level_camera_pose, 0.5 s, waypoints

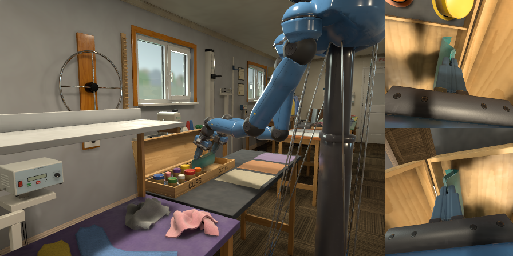R 137 338 1622, -35 91 24, 75 42 -51, 2. L 23 339 1456, -34 91 24, -75 -42 51, 2. Base. Camera 441, 0 12 99, 100 1 0
R534585655465591524575542449002 L506585614466591524425458551002 B500500500

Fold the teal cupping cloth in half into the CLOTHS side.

R539590652466591523575541448000 L510590611465591523425458551001
